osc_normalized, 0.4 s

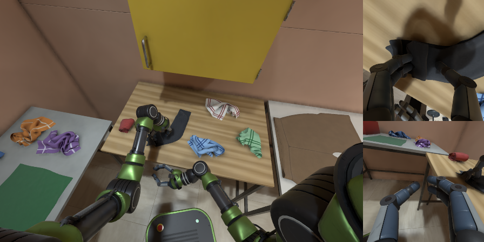R 367 80 800, 48 85 -21, 87 -42 26, 14, tips 0 -16 145, 12 15 147, -12 15 147. L 572 41 805, -3 15 -99, 16 -98 -15, 46, tips 0 32 145, 12 -30 147, -12 -31 147. Base. Head -9 54. Camera 104 -11 1595, 57 -9 -81, -15 -99 0

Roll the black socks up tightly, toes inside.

[0.000, 0.000, 0.000, 0.000, 0.000, 0.000, 0.78, 0.000, 0.000, 0.000, 0.000, 0.000, 0.000, 0.000, 0.000, 0.000, -0.011, 0.039, -0.001, -0.040, -0.012, 0.000, -0.02, 0.000, 0.058, -0.002, 0.000, -0.037, 0.000, 0.000, -0.037, 0.000, 0.000, 0.000, 0.000, 0.000, 0.000]
